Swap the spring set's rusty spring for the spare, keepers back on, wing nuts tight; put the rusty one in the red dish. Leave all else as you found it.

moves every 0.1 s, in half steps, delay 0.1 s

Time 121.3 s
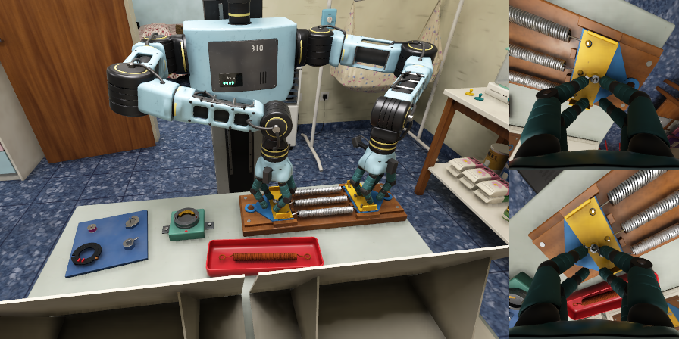C534 R509620397500600500587500450015t518484632i519516631m481515631r481485631e434551405 L571620404500600500594500533014t519515631i519485631m481485631r481515631e609555469

R485500521500652500500e489500498 L474500504500652500500
R490500524500654500500t500501499e494498499 L475498510500652500500
R496500523500636500500e496494501 L480498512500634500500
R498500514500590500500 L485498509498588500500
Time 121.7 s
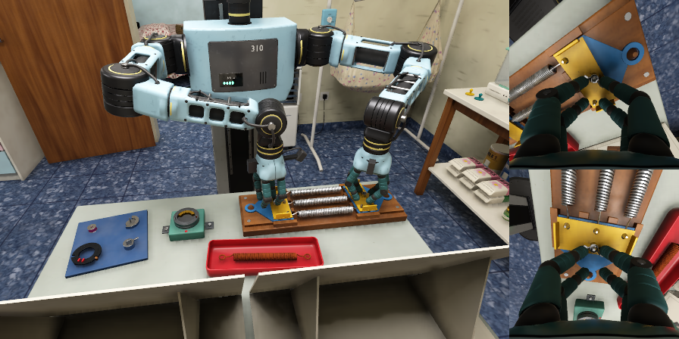C534 R507620399500600500530500405015t518484632i519515631m481515631r481485631e431551405 L568620404500600500592500460014t519515631i519485631m481485631r481515631e608555468

hold
Rt501502499i500498500
hold
hold
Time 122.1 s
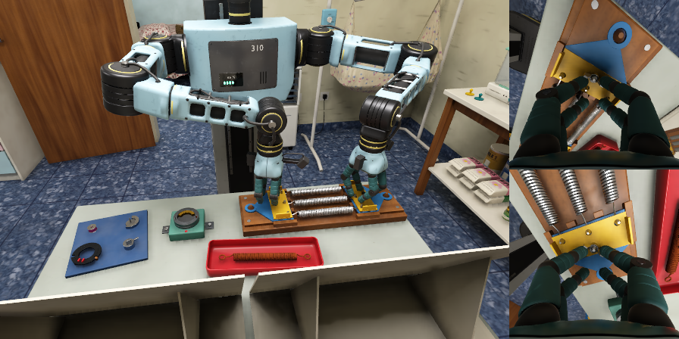C534 R507620401500600500480500402015t518484631i519515631m481515631r481485631e431550405 L566620405500600500562500421014t519515631i519484631m481485631r481515631e609555468

L498498500500500500500
hold
Ri500499499
Rt501503499
hold
